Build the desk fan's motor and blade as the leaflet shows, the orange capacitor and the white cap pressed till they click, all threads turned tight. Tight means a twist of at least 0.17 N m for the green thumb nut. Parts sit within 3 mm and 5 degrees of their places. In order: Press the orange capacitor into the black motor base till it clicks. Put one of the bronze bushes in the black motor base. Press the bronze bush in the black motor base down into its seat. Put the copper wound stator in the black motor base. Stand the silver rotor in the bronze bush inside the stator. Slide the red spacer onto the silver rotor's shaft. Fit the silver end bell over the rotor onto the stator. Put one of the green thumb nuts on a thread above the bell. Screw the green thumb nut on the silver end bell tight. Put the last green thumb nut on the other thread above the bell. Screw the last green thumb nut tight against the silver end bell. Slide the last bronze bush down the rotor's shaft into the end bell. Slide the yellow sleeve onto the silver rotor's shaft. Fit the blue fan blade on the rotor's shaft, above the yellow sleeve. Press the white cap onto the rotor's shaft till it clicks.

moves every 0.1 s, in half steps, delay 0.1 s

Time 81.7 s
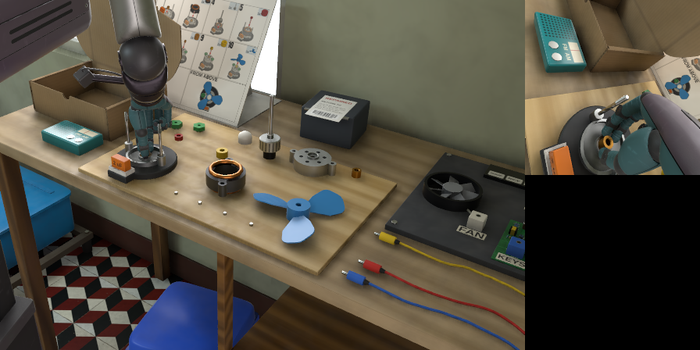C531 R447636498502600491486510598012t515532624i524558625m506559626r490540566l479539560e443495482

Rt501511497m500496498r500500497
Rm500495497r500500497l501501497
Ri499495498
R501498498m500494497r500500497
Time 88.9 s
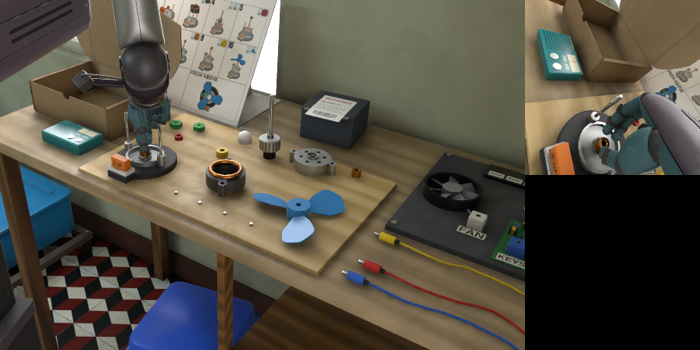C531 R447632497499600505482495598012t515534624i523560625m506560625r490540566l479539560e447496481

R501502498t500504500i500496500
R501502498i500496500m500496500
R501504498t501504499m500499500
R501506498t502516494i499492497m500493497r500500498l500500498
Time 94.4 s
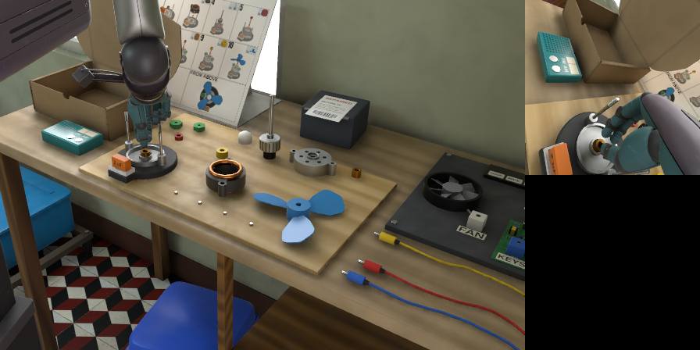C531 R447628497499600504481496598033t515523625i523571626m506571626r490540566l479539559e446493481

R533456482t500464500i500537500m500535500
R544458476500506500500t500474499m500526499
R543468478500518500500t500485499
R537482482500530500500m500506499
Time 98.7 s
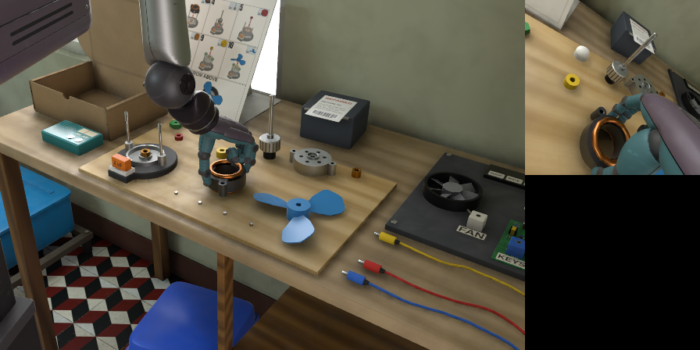C531 R487637479501600501576498565067t515507624i524589625m506589625r490540562l479539555e460500477

R501480498r500500497
R498458499t501525497r500501497l500500498
R495428502
R484406506
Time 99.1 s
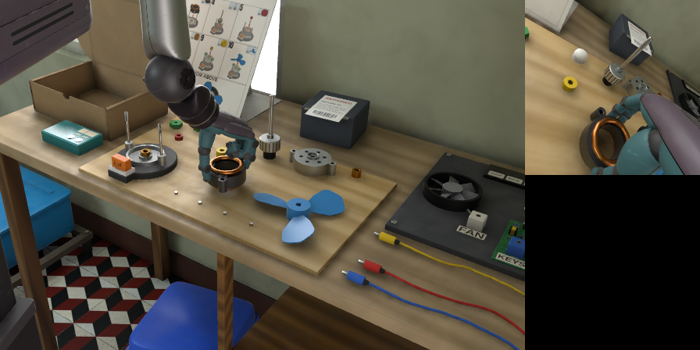C531 R487631479501600501576498565067t515507624i524588625m506588625r490541559l479540553e460495477

R473398510r500501498l500501498
R465408513500496500500
R465430514500490500500
R465448513500478500500r500501499l500501499
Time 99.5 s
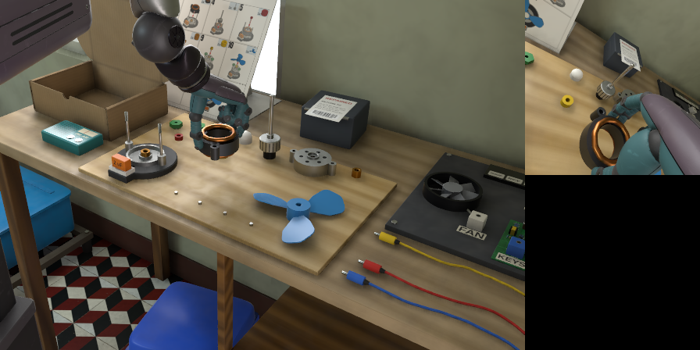C531 R482616481502600501574498567067t515507624i524588625m506588625r490542557l479541551e454479475

R467462513500466500500
R467468513500458500500
R465470513500456500500
R462472515502454501500
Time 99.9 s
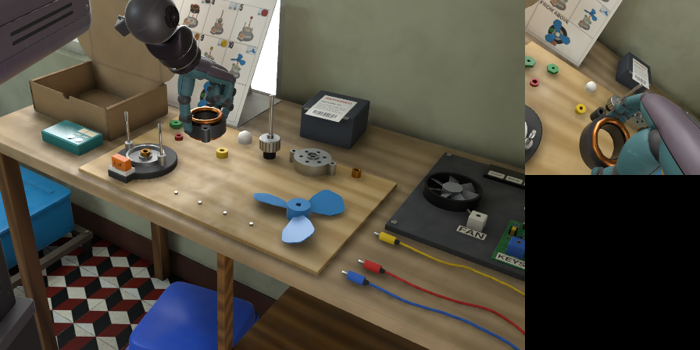C531 R476610484502600501555498583067t515507624i524588625m506588625r490542556l478541551e454473473

R454472518502454501500
R449474520502454501500
R443476522500454500500
R442478524500454500500
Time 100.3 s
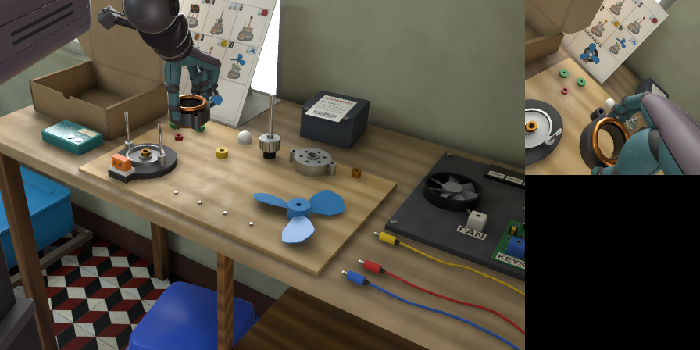C531 R467606488501600502531498595067t515507624i524588625m506588625r490542556l478541551e453469472

R445478523500454500500
R449480520499456502500
R454484518500454500500
R461488517502454501500
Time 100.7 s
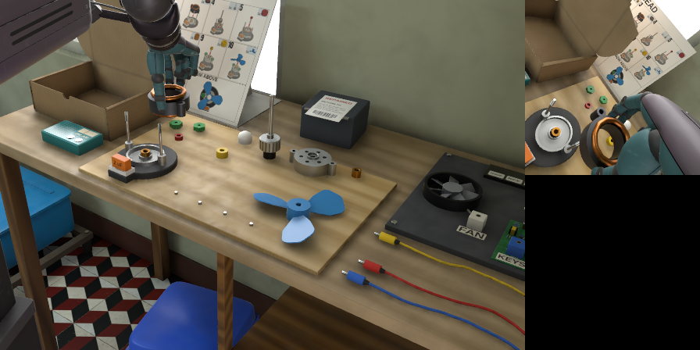C531 R459604491501600501508499600067t515507624i524588625m506588625r490542556l478541551e452466471

R465492513502454501500
R467494513500460500500
R463498514500468500500
R459510516500478500500
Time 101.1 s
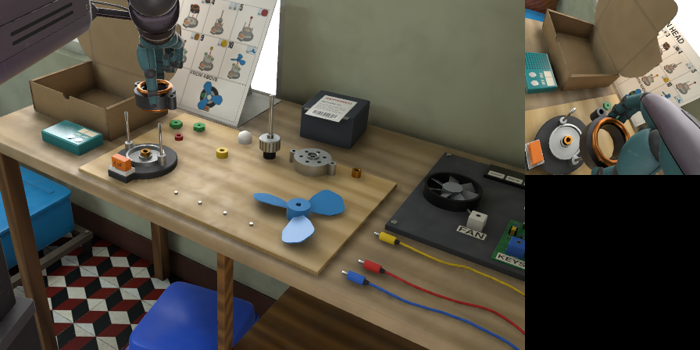C531 R453603494501600502483498599067t515507624i524588625m506588625r490542556l478541551e453465470

R457532515e475536526
R465544513
R480542506t502525497i498488500r499501499
R493528501
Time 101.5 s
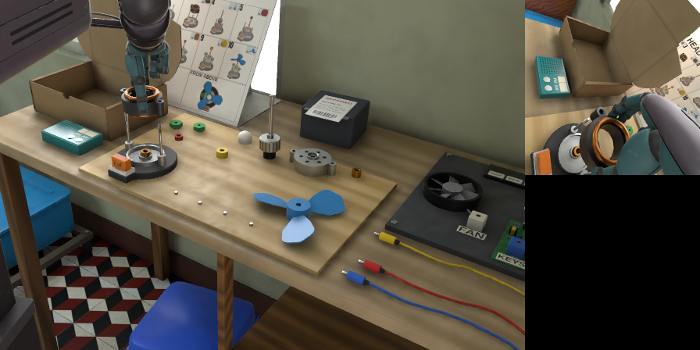C531 R447611497500600502478499598067t516507624i524589626m506588625r490543556l478541551e449471474

hold
hold
hold
hold
R501498498499498502500
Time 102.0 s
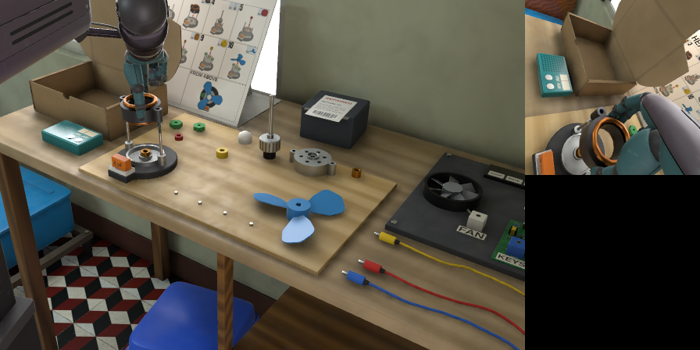C531 R447612497500600502478498598067t516507624i523589626m506588625r490543556l478542551e449473475

R502498501498498504500
R504502502
R502504501
R501510498
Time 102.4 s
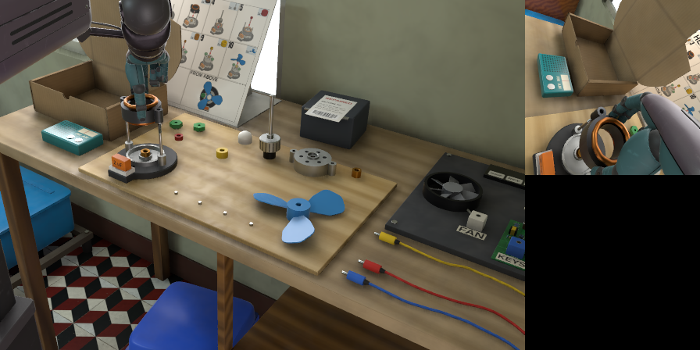C531 R447613497499600501478499597067t516507624i523589626m506588625r490543556l478542551e451474475

R499516497
R501532498
R501548498
R501564498t500525497m501487498
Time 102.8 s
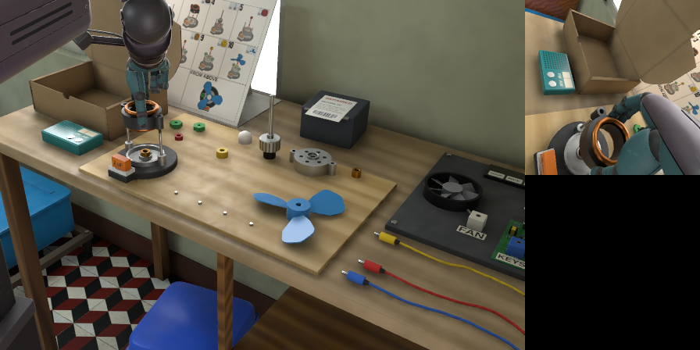C531 R447618497499600501478499597067t516507624i523589626m506588625r490543556l478542551e451479477

R499572497
R499560497
R499542497
R501520498502500501500
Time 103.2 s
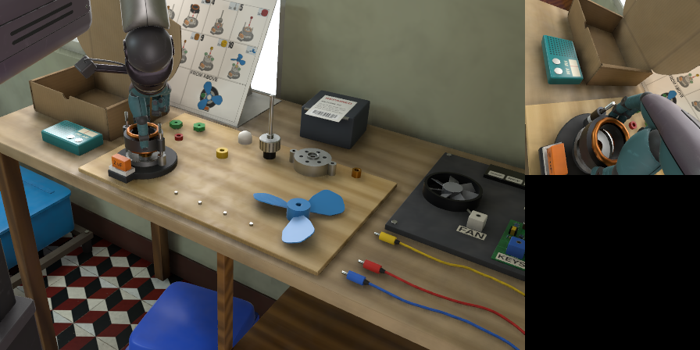C531 R447629497499600501478499597067t516507624i523589626m506589625r490543556l478542551e452491479

hold
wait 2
Rt500513499i499494500m500493499
R501496498t500499500i500499500m500499500
R501486498t500498500i500502500m500502500
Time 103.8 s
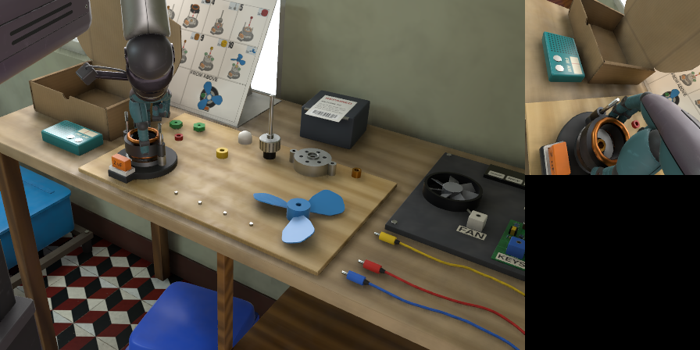C531 R447630497498600501478498597069t516505624i524589625m506589625r490543556l478542551e452492479

R501470498t500496500i500504500m500504500
R502444496t500490500i500511500m500511500r500499502l500499501
R501426498t500489500i500511500m500511500r501497503l501498505
R499428497t500492500i500506500m500506500r500499505l500499504
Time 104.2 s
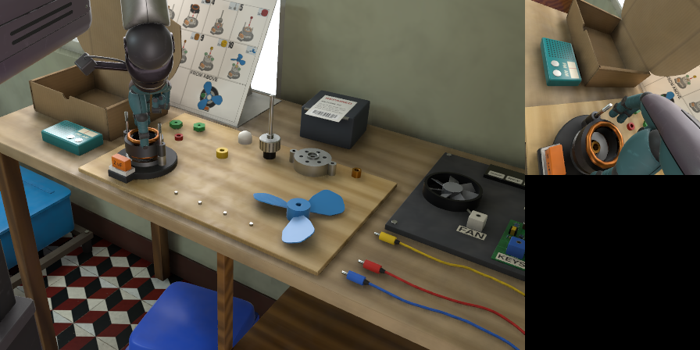C531 R447621497498600501478498597091t516494624i524601626m506600625r490541558l478540553e452484478

R499444497t500498500r500499503l501498504
R499466497i500498500r500501505l500499505
Rr500499505
R501494498r500499505l500501503
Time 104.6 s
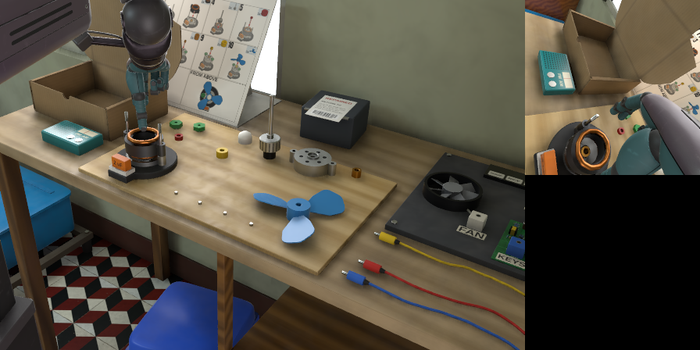C531 R447615497498600501478498597091t516494624i524599626m506600625r490541563l478539558e452477476

Rr500500502l501500501
Rr500500501
hold
Ri500501500m500499500
Rt500499500i498502500m499486498
Rt500496499i495504499m498458483
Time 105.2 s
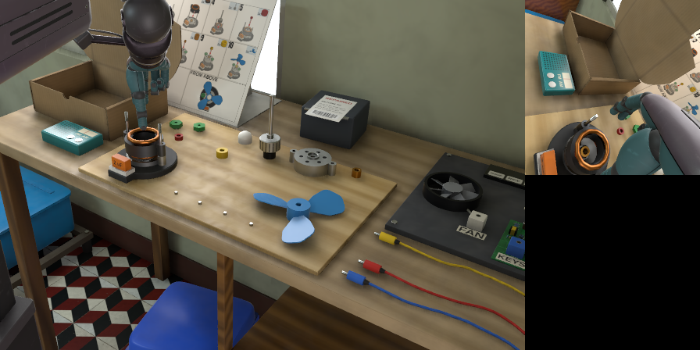C531 R447615497498600501478498597088t516493624i523601626m506591624r490540566l479539559e452477475

Rt500495499i493505499m499448461
Rt500495499i494504499m501462454
Rm502484466
hold
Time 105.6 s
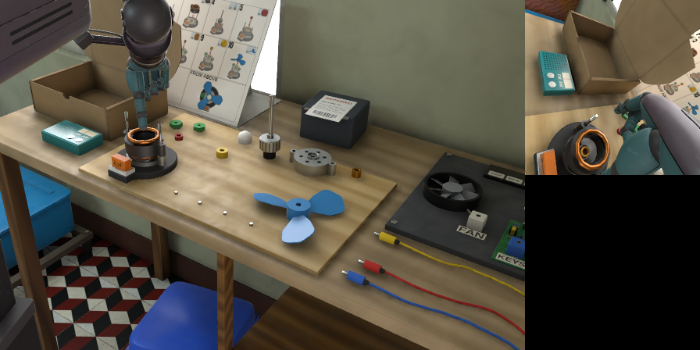C531 R447615497498600501478498597072t515488623i516605624m506544577r490540566l479539559e452477475

Rm500499495
hold
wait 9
R507488499t499511501i499483501
R517478501
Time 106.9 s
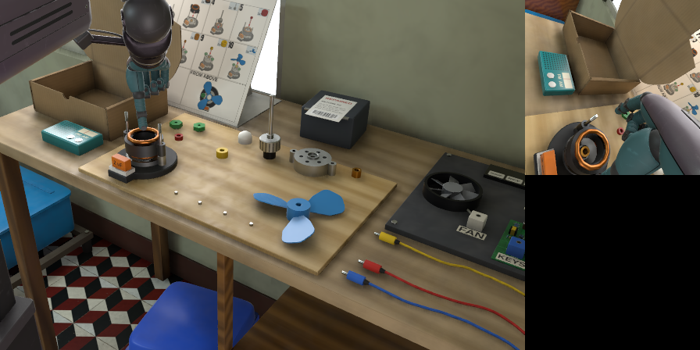C531 R447615497498600501478498597071t516488623i516605624m506544574r490540566l479539559e452476475

R541470506t500514501i500485501
R566468509500502500500t500512500i500487500
R583470512500512504500t500513500i500487500e549476470
R591474514499526511500t500513500i500488500
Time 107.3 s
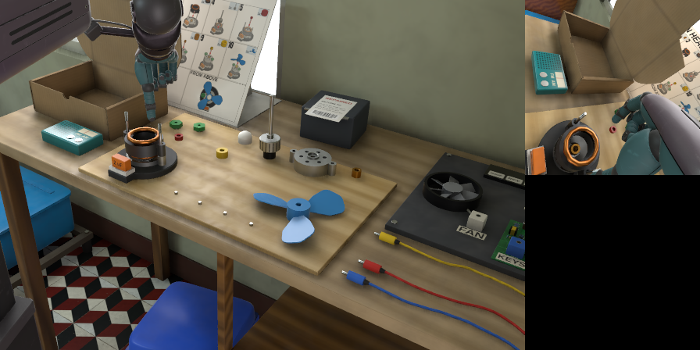C531 R454610499498600501478498598044t515505625i515583625m506544574r490540566l479539559e458472471

R603478515500536513500t500512500i500490500
R617480519501540516500t500510500i500495500
R629482521502538514500t500509500i500496500
R634484520502536514500t500502499i500494499
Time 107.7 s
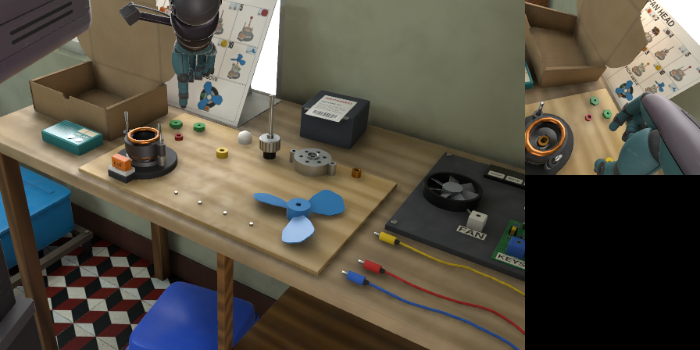C531 R475607502490599503501497600023t515520625i515572625m506544574r490540566l479539559e470470464

R632490520500538513500t500502500i500498500
R626494519500540513500t500504499i500494499
R614504516501536512500t501514497i501488497m500500497r500500497l500501498
R601514516502528510500t500502500i500498500m501500500r500500501l500501500
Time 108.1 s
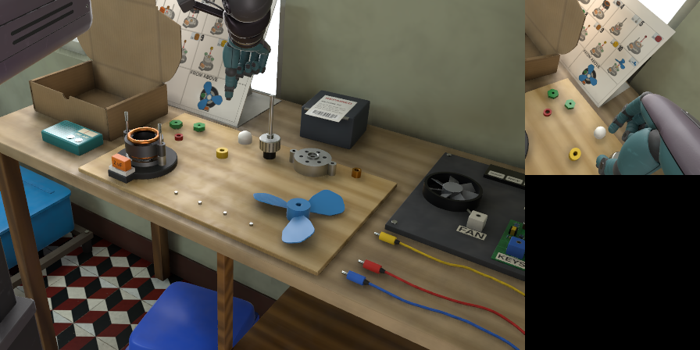C531 R494605506483598506521498598017t515523624i515567625m506544574r490540566l479539559e481473457

R580536513t500498501i500505501m500500501r500500501l500500501
R562556509i499509502
R535560505500502500500
R517548501
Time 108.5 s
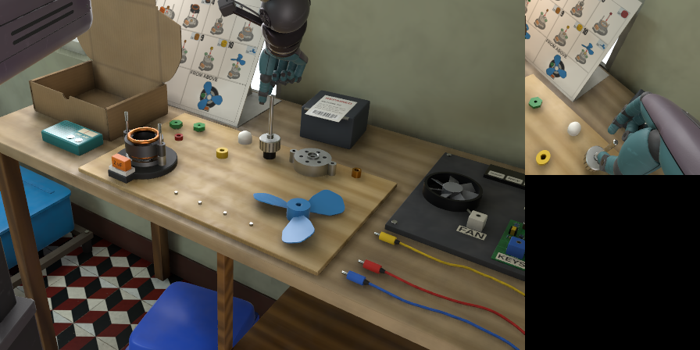C531 R508612508480598508530498595017t515524624i515569625m506544574r490540566l479539560e487483456

R503528499
hold
hold
hold
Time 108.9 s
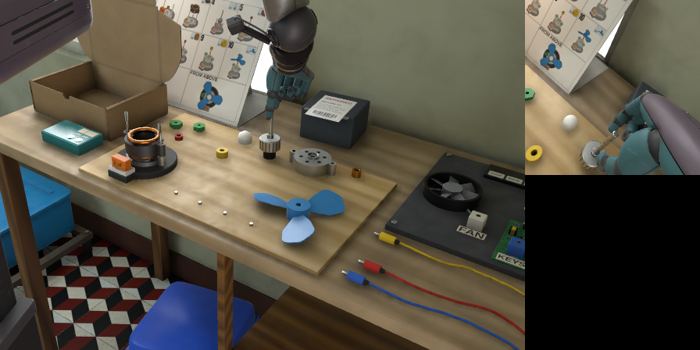C531 R509617508480598508530498595018t515524624i515570625m506544575r490540566l479539560e488486456

hold
hold
hold
R496498498
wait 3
R497512501t500506500i500495500
R499526502
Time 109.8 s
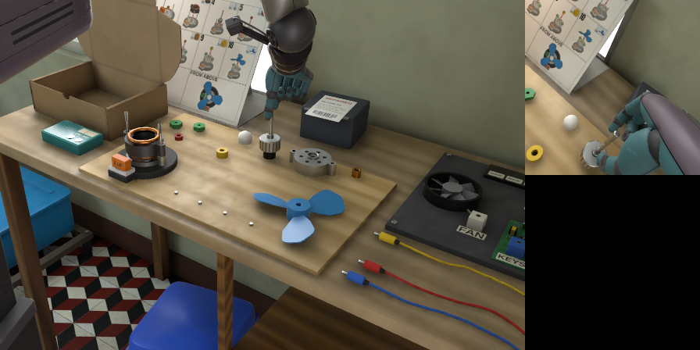C531 R509618508481598508530498595017t515525624i515569626m506544574r490540566l479539560e487487456

R497536501t500506500i500495500
R498532499t500505500i500494500
R499520497t500504500i500495500
Rt500504500i500494500
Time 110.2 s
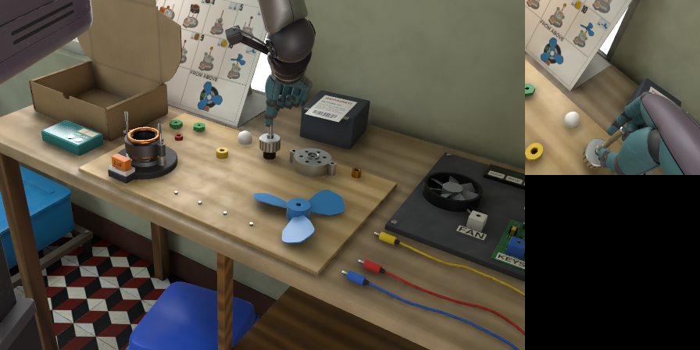C531 R508623509481598508530498595008t515531624i515563626m506544574r490540566l479539560e488492457

R499502497t500504500i501494500
Rt500504500i501494500
Rt500505500i501494500
Rt500505500i501494500
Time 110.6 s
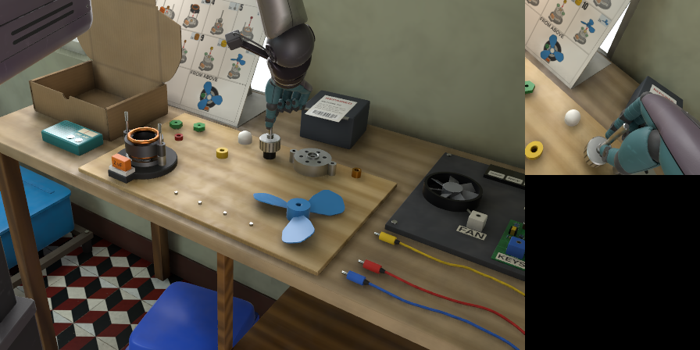C531 R508624508481598508530498595000t515535625i516557626m506544574r490540566l479539560e488492457

Rt500502499i500497499
Rt500506498i501493497m500500498r500500498l500500498
Rt501508496i501492496m500500497r500500497l501500497
Rt501510497i502491497
